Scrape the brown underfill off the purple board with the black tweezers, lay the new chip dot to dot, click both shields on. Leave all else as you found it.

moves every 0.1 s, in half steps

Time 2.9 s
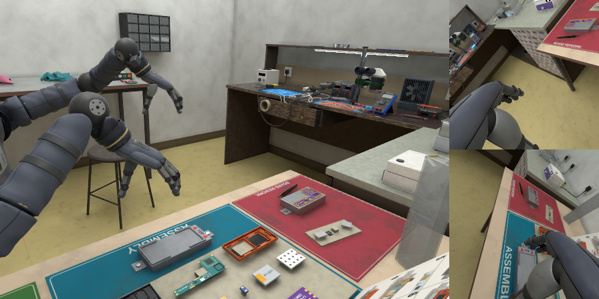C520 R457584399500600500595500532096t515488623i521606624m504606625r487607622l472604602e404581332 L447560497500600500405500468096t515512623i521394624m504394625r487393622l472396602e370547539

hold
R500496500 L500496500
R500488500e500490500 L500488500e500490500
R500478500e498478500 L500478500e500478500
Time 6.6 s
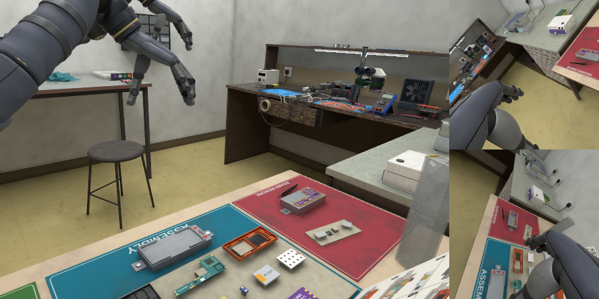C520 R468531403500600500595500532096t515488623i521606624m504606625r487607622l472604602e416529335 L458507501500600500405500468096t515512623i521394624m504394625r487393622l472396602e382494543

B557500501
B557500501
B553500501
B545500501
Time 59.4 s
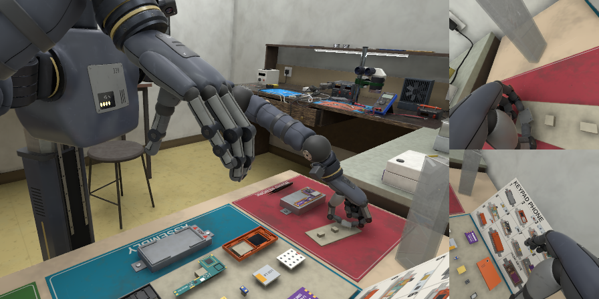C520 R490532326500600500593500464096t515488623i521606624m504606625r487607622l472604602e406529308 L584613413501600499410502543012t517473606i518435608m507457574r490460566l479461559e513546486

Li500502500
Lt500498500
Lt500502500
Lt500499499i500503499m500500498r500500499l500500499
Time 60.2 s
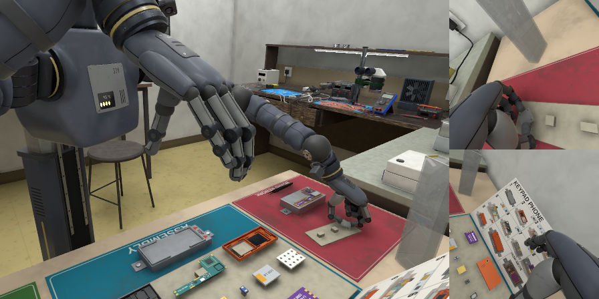C520 R490532326500600500593500464096t515488623i521606624m504606625r487607622l472604602e406529308 L584613413501600499410502543010t518471607i518436608m507457570r490460563l479461557e513546487

L500476500m500500497l500500498
L497462508500494500500m500500497r500500497l500500498
L492458517500486500500t500497498m500500497l500499498
L488472527500476500500i501504498r500499498
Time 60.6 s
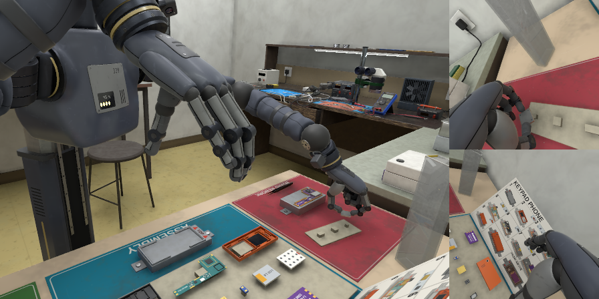C520 R490532326500600500593500464096t515488623i521606624m504606625r487607622l472604602e406529308 L583605416502600499407502536010t518471607i518437608m507457566r490460560l479460554e514543491

L485490536500468500500t499498498i500503498m500499499
L483498540500466500500t499499498m500499500r500498500e502492529
L483500540502466502500i500503499m500499502r500499501l500500501
L485500540502466502500t500498499i501504498m500500502
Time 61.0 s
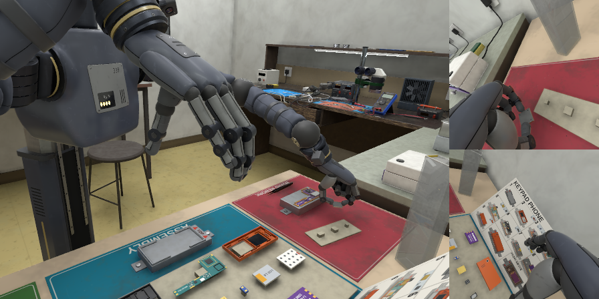C520 R490532326500600500593500464096t515488623i521606624m504606625r487607622l472604602e406529308 L579604425502600500401502510010t517471606i518436608m507456567r490459560l478460554e515541497

L483502540500466500500i501505498m500500501
L483500540500466500500t500497499m500500498r500499499l500500499
L483500540500464500500r500499498
L482500542502464500500t500496498i501505498l500499498
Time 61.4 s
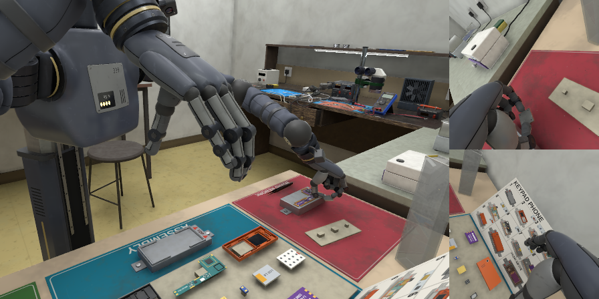C520 R490532326500600500593500464096t515488623i521606624m504606625r487607622l472604602e406529308 L575604434502600500402502483010t517471607i518437608m507456566r490458559l478459553e514543501

L483500540502466502500m500500499
L483500538500466502500
L483500540500466500500
L483500540502466500500e499498510
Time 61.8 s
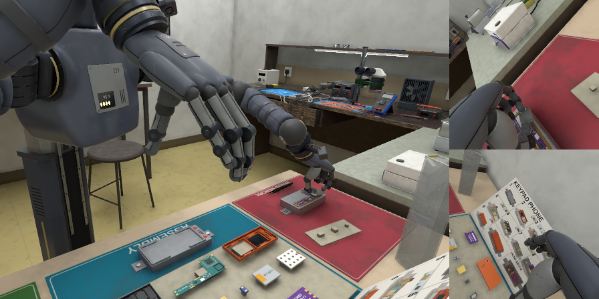C520 R490532326500600500593500464096t515488623i521606624m504606625r487607622l472604602e406529308 L572604443502600500409502458010t517471607i518436608m507456565r490458558l478459552e513544504

L483502540502466502500e499498508
L483502540500466500500e499502510
L485506538500468500500
L491514525500478502500
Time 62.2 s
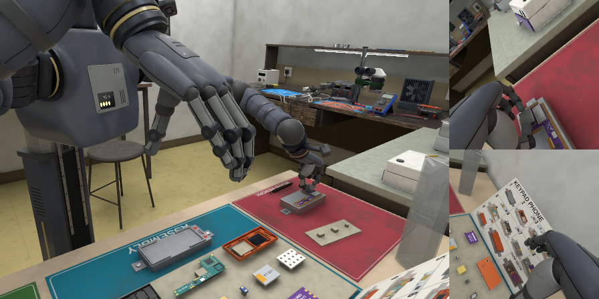C520 R490532326500600500593500464096t515488623i521606624m504606625r487607622l472604602e406529308 L568605451502600501423502437010t517471607i518436608m507456565r490458558l478459552e513544507

L495520509t500497498
L498516502502498500500
hold
hold
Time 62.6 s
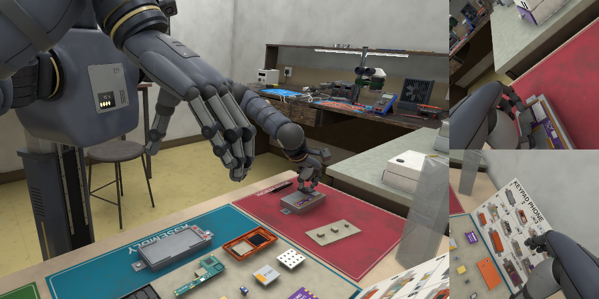C520 R490532326500600500593500464096t515488623i521606624m504606625r487607622l472604602e406529308 L568608452501600501424502435010t518471607i518436608m507456565r490458558l478459552e512546506

hold
L498500500
L498502498
hold
L500502500
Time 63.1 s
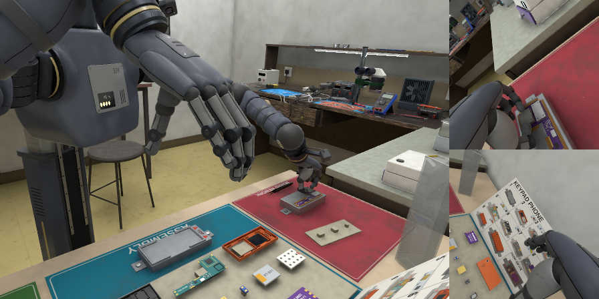C520 R490532326500600500593500464096t515488623i521606624m504606625r487607622l472604602e406529308 L568608452501600502424502435010t518471607i518436608m507456565r490458558l478459552e512546506

hold
hold
Lt500498499i500503499l501500501
Lt500499500i500501500l501500500
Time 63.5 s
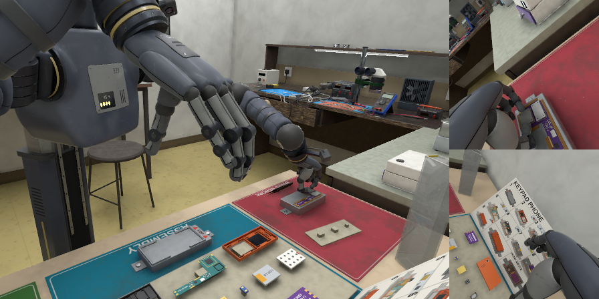C520 R490532326500600500593500464096t515488623i521606624m504606625r487607622l472604602e406529308 L568609452501600501424502435010t518471607i518436608m507456565r490458558l478459553e512546506

Lt500501500i500499500l499500500
Lt500503500i500498500l499500500
Lt500504500i500496499
Lt500502500m500501503r500501502l501500501
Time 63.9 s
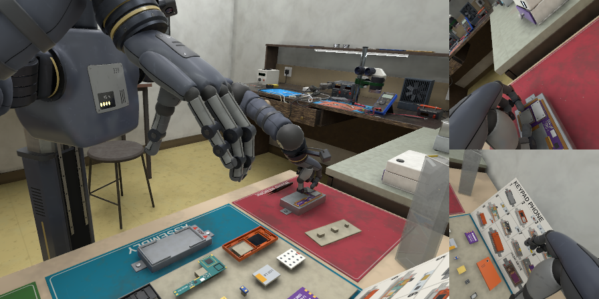C520 R490532326500600500593500464096t515488623i521606624m504606625r487607622l472604602e406529308 L568609452501600501424502435014t517474607i518434608m507456565r490458558l477459553e512546506

Lm500500506r500501505l501502503
Li499499500m500500506r500501504l501502504
Lm500500506r499500504l500501502
Ll500500502
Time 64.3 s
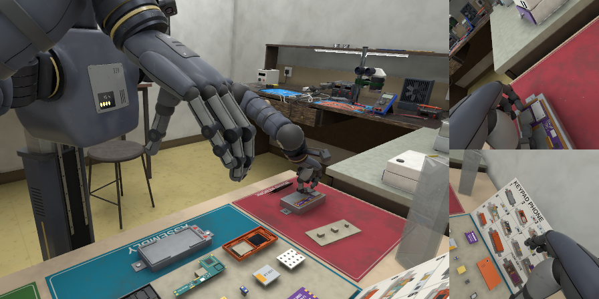C520 R490532326500600500593500464096t515488623i521606624m504606625r487607622l472604602e406529308 L568609452501600501424502435015t517474607i517432608m507456572r490459563l478460556e512546506

L500498500r500500502
L500494500r500500502l501500502
L500490500
Lr500501501l500500502
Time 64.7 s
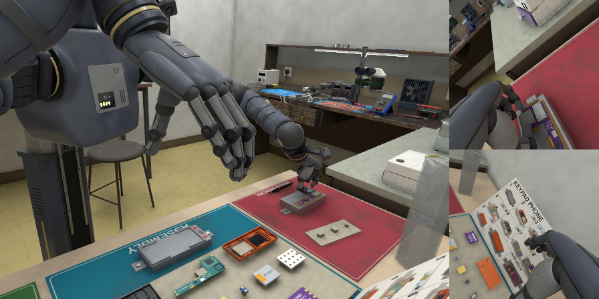C520 R490532326500600500593500464096t515488623i521606624m504606625r487607622l472604602e406529308 L568607452501600501424502435015t517474607i517432608m507457574r490459565l479460558e512546506

Lr500501501l500500501
hold
Ll501501501
Lt500495499i500504500
L500500500500500498500i501505500
L502502500
